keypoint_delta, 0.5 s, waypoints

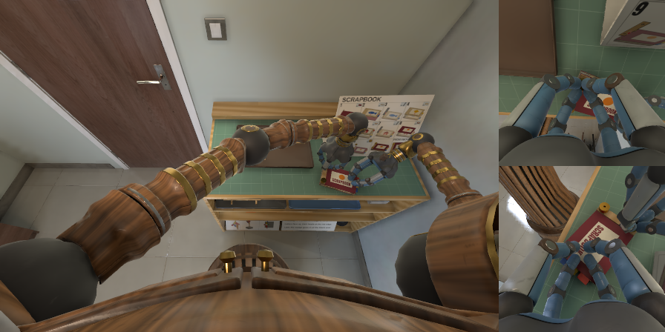R 481 805 386, -71 65 -28, 17 54 83, 17, tips 0 -18 179, 18 -1 179, 0 19 179, -18 0 179. L 372 801 468, 0 100 0, 66 0 75, 7, tips 0 12 175, 14 0 177, -1 -14 177, -16 2 177. Base. Camera 849, 0 87 50, 100 0 0

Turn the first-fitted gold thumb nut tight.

R500507499498495492501504506i500500500m494510504r483510506 L501502499499500493501501511t500484489i471500479m500529478r530498478 B500500500
